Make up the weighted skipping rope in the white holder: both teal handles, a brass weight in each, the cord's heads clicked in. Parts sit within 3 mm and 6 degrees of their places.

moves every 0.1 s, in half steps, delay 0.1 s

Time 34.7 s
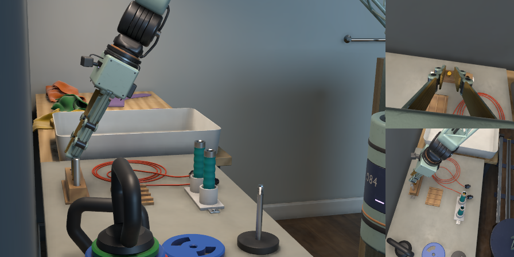C513 R431598587455588487473500596021e533424604

hold
hold
hold
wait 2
R500496500
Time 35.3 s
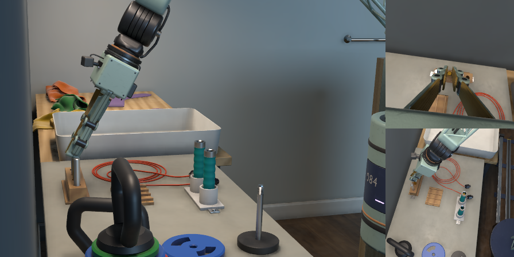C513 R431598587455588487473500596014e533424604

R500488500
R500478500
R500470500
R500466500
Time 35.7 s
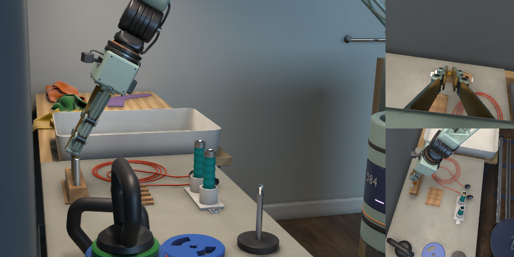C513 R431594587454588487473500596014e536422604

R500464500
R500460500
R501454499
R520444496500494500500
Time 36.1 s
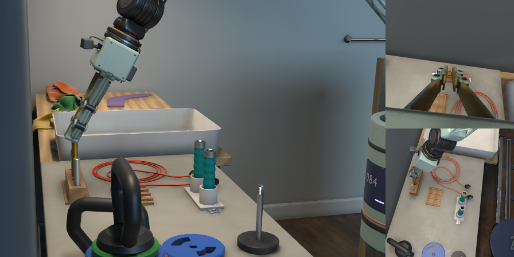C513 R432585587455588487473500596014e541417604

R542432495501486501500
R567430490503480503500
R586446488504474498500
R594462484504470496500
